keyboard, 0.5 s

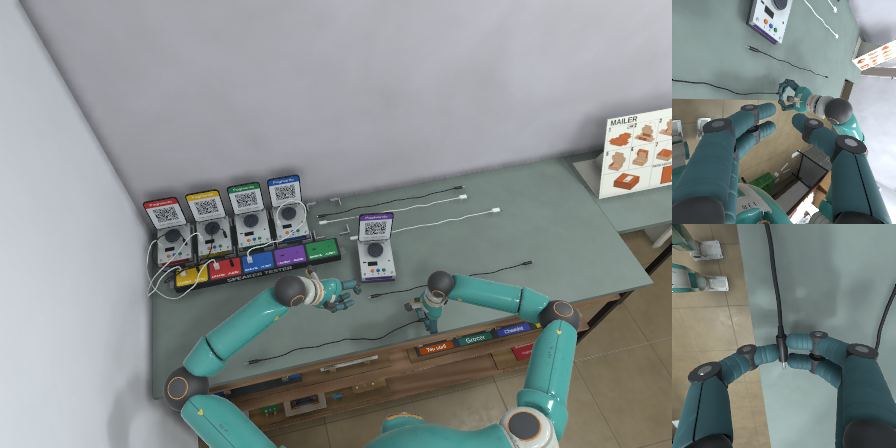R 260 1360 632, -5 100 2, -24 -3 97, 6, tips 0 -13 128, 12 10 130, -12 10 130. L 30 1099 581, 61 72 33, 66 -69 28, 17, tips 0 17 145, 12 -17 147, -12 -17 147. Base. Camera 1388, -1 80 59, 100 1 0

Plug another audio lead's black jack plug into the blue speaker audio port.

R> a54 r58 s12 i8 q6 j18 x6 thumb 0 1 0 L> a6 f20
